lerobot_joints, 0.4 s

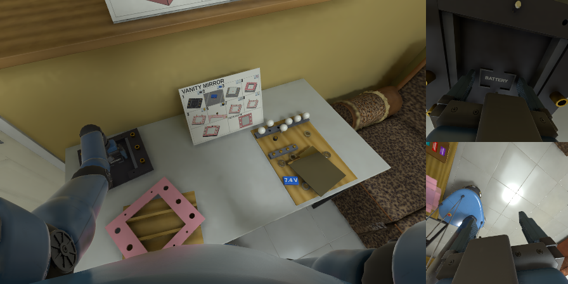R joints 99 -8 117 0 -109 -76, 31 -512 116, 0 0 -100, -40 -92 0, 94. L joints 33 36 38 0 -74 -2, 531 511 20, 0 0 -100, 51 -86 0, 94. Torso joints 772. Base. Camera 99 2 884, 54 3 -84, 5 -100 0
{"right_j1.pos": 99.2, "right_j2.pos": -7.8, "right_j3.pos": 116.9, "right_j4.pos": -0.2, "right_j5.pos": -109.1, "right_j6.pos": -75.7, "right_grip.pos": 100, "left_j1.pos": 33.2, "left_j2.pos": 36.2, "left_j3.pos": 37.9, "left_j4.pos": 0.0, "left_j5.pos": -74.0, "left_j6.pos": -2.4, "left_grip.pos": 100, "t1.pos": 771.6, "forward.pos": 0.0, "left.pos": 0.0, "turn_left.pos": 0.0}

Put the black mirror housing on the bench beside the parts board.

{"right_j1.pos": 99.1, "right_j2.pos": -7.9, "right_j3.pos": 117.0, "right_j4.pos": -0.2, "right_j5.pos": -109.2, "right_j6.pos": -75.6, "right_grip.pos": 100, "left_j1.pos": 33.3, "left_j2.pos": 36.1, "left_j3.pos": 37.8, "left_j4.pos": 0.0, "left_j5.pos": -73.8, "left_j6.pos": -2.6, "left_grip.pos": 57, "t1.pos": 771.4, "forward.pos": 0.0, "left.pos": 0.0, "turn_left.pos": 0.0}
